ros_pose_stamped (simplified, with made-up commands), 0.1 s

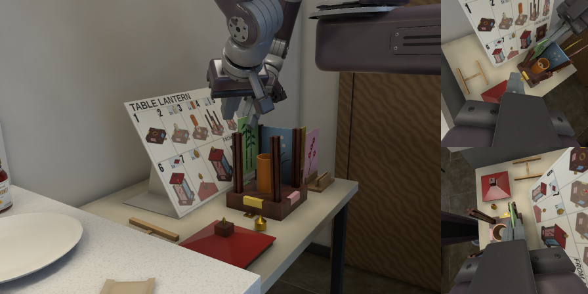R 420 62 203, -18 60 -78, 96 28 0, 6. L 308 221 266, 65 -30 -70, -41 -91 0, 0. Base. Camera -243 681 387, 75 -60 -26, -63 -78 -3
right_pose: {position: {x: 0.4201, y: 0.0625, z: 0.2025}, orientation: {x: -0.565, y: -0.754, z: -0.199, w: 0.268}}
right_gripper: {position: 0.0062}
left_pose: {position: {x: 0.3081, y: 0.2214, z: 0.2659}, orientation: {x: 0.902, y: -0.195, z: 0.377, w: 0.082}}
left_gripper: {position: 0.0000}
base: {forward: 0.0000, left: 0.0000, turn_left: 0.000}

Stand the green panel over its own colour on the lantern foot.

right_pose: {position: {x: 0.4198, y: 0.0609, z: 0.1736}, orientation: {x: -0.568, y: -0.753, z: -0.202, w: 0.264}}
right_gripper: {position: 0.0002}
left_pose: {position: {x: 0.3083, y: 0.2210, z: 0.2659}, orientation: {x: 0.902, y: -0.195, z: 0.377, w: 0.082}}
left_gripper: {position: 0.0001}
base: {forward: -0.0001, left: -0.0001, turn_left: 0.000}
